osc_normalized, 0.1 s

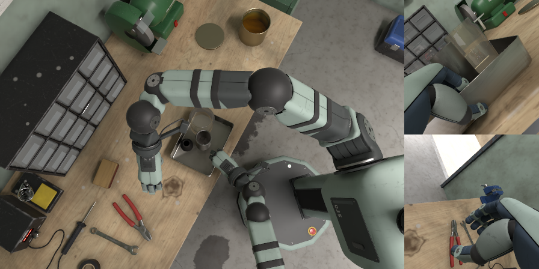R 560 -256 236, 3 7 -100, 27 96 7, 38, tips 12 14 104, 18 65 106, 3 64 105, -11 65 102. L 367 -295 22, 3 -43 -90, -57 74 -37, 3, tips 13 -26 104, 18 -43 106, 3 -39 102, -10 -36 99. Camera 474 -184 965, -7 -19 -98, -96 27 2

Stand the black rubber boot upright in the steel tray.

[0.000, 0.000, 0.000, 0.000, 0.000, 0.000, 0.04, 0.000, 0.000, 0.000, 0.000, 0.000, 0.000, 0.000, 0.000, 0.000, 0.000, 0.000, 0.000, 0.000, 0.000, 0.000, 0.000, 0.000, 0.000, 0.86, 0.000, 0.009, -0.001, 0.000, -0.012, -0.007, -0.006, -0.007, 0.000, -0.006, -0.014, 0.000]
